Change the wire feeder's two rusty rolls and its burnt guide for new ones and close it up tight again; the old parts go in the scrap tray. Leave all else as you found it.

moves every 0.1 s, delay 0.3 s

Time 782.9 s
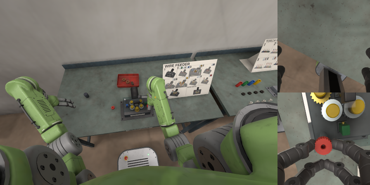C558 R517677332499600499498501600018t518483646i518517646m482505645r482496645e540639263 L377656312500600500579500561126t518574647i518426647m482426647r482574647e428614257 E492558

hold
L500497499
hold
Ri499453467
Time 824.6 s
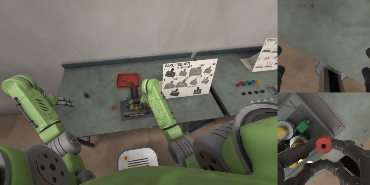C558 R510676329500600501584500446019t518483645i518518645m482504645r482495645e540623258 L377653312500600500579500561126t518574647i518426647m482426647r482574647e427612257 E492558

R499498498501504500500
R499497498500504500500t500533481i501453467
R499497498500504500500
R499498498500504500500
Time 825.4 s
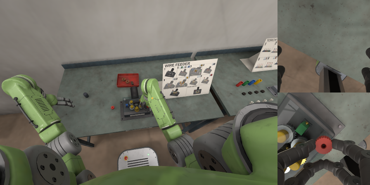C558 R510676329500600500579500438019t518483645i518518645m482504645r482495645e540624258 L377653312500600500579500561126t518574647i518426647m482426647r482574647e427612257 E492558

R499498499500509500500
R499498499500510500500
R499498499500510500500
R499498499500510500500
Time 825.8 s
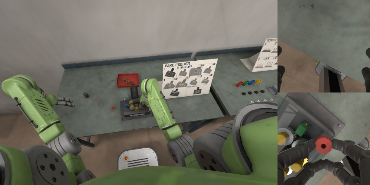C558 R510676329501600501574500433019t518483645i518518645m482504645r482495645e540624258 L377653312500600500579500561126t518574647i518426647m482426647r482574647e427612257 E492558

R499498499500510500500
R499498499500510500500
R499498499501509500500
R499498499501507500500
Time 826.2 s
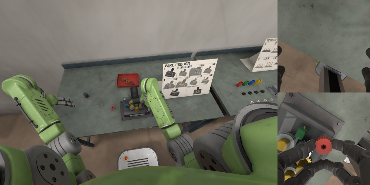C558 R509676330501600500564500423019t518483645i518517645m482504645r482495645e540625259 L377653312500600500579500561126t518574647i518426647m482426647r482574647e427612257 E492558

R499498498500505500500
R499498498500504500500
R499498498500504500500
R500499498500499500500
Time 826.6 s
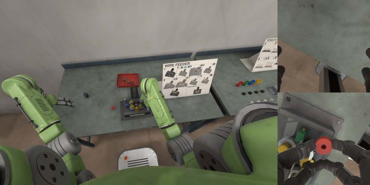C558 R509676330501600501555500416019t518483645i518517645m482504645r482495645e540625260 L377653312500600500579500561126t518574647i518426647m482426647r482574647e427612257 E492558

hold
hold
hold
hold
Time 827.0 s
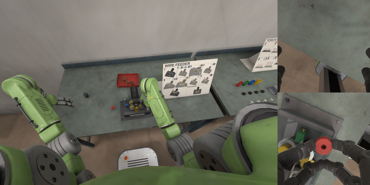C558 R509677330501600501554500416019t518483645i518517645m482504645r482495645e540625260 L377653312500600500579500561126t518574647i518426647m482426647r482574647e427612257 E492558

R500499499500503500500
R500499499500504500500
R500499499500505500500
R500499499500505500500
R499499499500505500500
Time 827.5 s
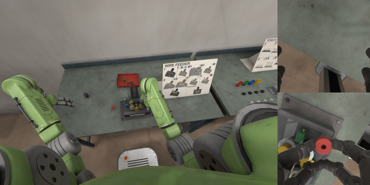C558 R509677330501600501553500415018t518483645i518517645m482504645r482495645e539625260 L377653312500600500579500561126t518574647i518426647m482426647r482574647e427612257 E492558

R499499499500505500500
R500499498500504501500
R500499498500503501500
R499499499500503500500
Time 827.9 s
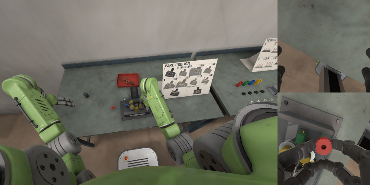C558 R509677331501600501548500412018t518483645i518517645m482504645r482495645e539626261 L377653312500600500579500561126t518574647i518426647m482426647r482574647e427612257 E492558

hold
R499499498500502500500
R499499499500503500500
R499499499500504500500
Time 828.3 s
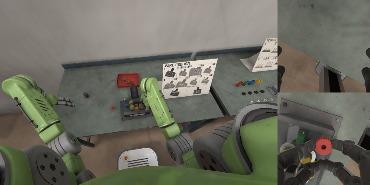C558 R509677331501600501544500410018t518483645i518517645m482504645r482495645e539626261 L377653312500600500579500561126t518574647i518426647m482426647r482574647e427612257 E492558

R499499499500504500500
R499499499500504500500
hold
R500499499500502500500
